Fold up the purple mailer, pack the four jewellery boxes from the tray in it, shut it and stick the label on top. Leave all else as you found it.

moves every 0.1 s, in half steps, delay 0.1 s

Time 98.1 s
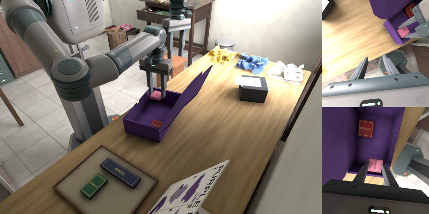C539 R492644437500600500409500540048e434577375 L513613480496599490419491442056e537532568

R498566500
R496546499
R496532499
hold
hold
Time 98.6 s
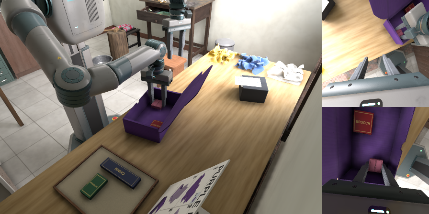C539 R492652437500600500409500540048e433583376 L513613480496599490419490442056e537532568

hold
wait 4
R496498497
hold
hold
hold
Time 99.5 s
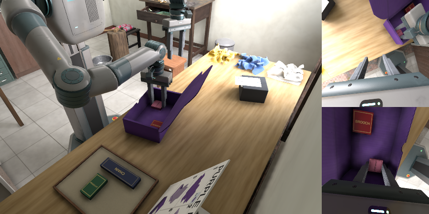C539 R492652436500600500409500540048e432583375 L513613480496599490419490442056e537532568

hold
R498498500500500500515
R498498500500500500510
hold
hold
R498488500
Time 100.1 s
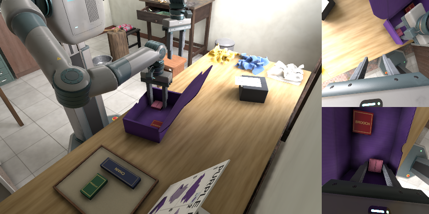C539 R492652436500600500409500540058e432583375 L513613480496599490419490442056e537532568

R498470502
R498446500
R498426500
R494408497
R492390488
